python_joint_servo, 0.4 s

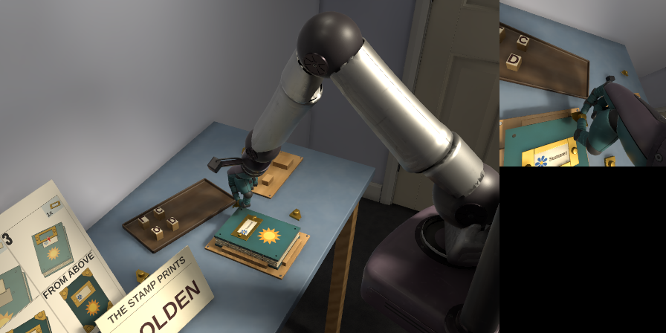R joints -32 47 -25 107 12 5 27, 552 79 51, -12 7 -99, 93 -34 -14, 2, tips 17 34 106, 19 58 108, 7 44 66, -10 42 59, -21 41 53. Torso joints 708. Base. Camera -198 748 887, 59 -55 -58, -68 -73 0
arm.servo_j([-0.557, 0.815, -0.430, 1.865, 0.213, 0.086, 0.467])
arm.gripper.move(0.002)
arm.move_thumb(0.017, 0.034, 0.106)
arm.move_index(0.019, 0.058, 0.108)
arm.move_middle(0.007, 0.044, 0.066)
arm.move_ring(-0.010, 0.042, 0.059)
arm.move_little(-0.021, 0.041, 0.053)
torso.move(0.708)
base.move(0.000, 0.000, 0.000)

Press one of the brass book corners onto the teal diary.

arm.servo_j([-0.528, 0.832, -0.404, 1.844, 0.220, 0.111, 0.468])
arm.gripper.move(0.000)
arm.move_thumb(0.018, 0.037, 0.105)
arm.move_index(0.019, 0.054, 0.106)
